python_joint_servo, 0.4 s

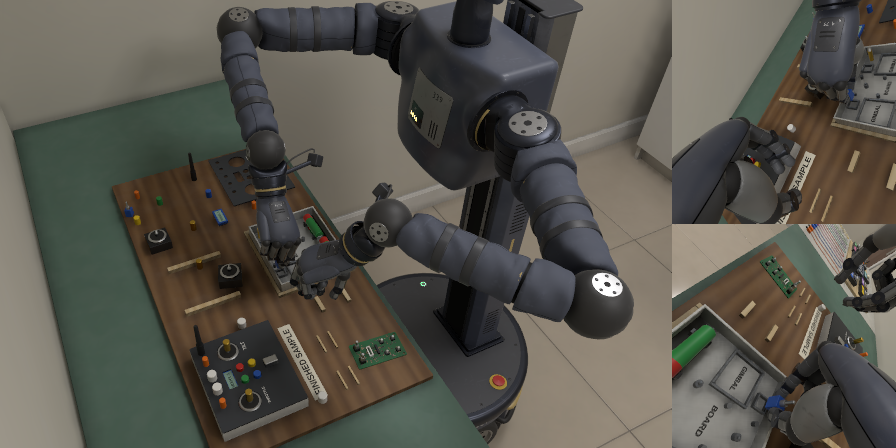R joints 94 23 -107 105 84 -39 -9, 465 46 60, 18 -6 -98, 0 100 -7, 3, tips 15 33 124, 16 57 126, 6 45 63, -10 42 56, -22 41 51. L joints 78 73 -77 129 75 -59 23, 452 215 138, 0 0 -100, -81 59 0, 23, tips 14 -27 124, 23 -66 125, 7 -65 125, -10 -40 66, -21 -40 59. Torso joints 631. Base. Camera 764 894 1018, -32 -64 -69, -90 44 1
right.servo_j([1.643, 0.401, -1.875, 1.832, 1.471, -0.688, -0.163])
right.gripper.move(0.003)
right.move_thumb(0.015, 0.033, 0.124)
right.move_index(0.016, 0.057, 0.126)
right.move_middle(0.006, 0.045, 0.063)
right.move_ring(-0.010, 0.042, 0.056)
right.move_little(-0.022, 0.041, 0.051)
left.servo_j([1.367, 1.265, -1.338, 2.251, 1.304, -1.037, 0.408])
left.gripper.move(0.023)
left.move_thumb(0.014, -0.027, 0.124)
left.move_index(0.023, -0.066, 0.125)
left.move_middle(0.007, -0.065, 0.125)
left.move_ring(-0.010, -0.040, 0.066)
left.move_little(-0.021, -0.040, 0.059)
torso.move(0.631)
base.move(0.000, 0.000, 0.000)

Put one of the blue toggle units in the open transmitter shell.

right.servo_j([1.611, 0.306, -1.855, 1.641, 1.752, -0.842, -0.327])
right.gripper.move(0.000)
right.move_thumb(0.017, 0.047, 0.120)
right.move_index(0.018, 0.043, 0.121)
right.move_middle(0.006, 0.045, 0.062)
right.move_ring(-0.010, 0.043, 0.056)
right.move_little(-0.021, 0.041, 0.051)
left.servo_j([1.365, 1.265, -1.339, 2.253, 1.299, -1.036, 0.411])
left.move_thumb(0.015, -0.027, 0.124)
left.move_index(0.023, -0.065, 0.125)
left.move_little(-0.021, -0.040, 0.060)
torso.move(0.632)
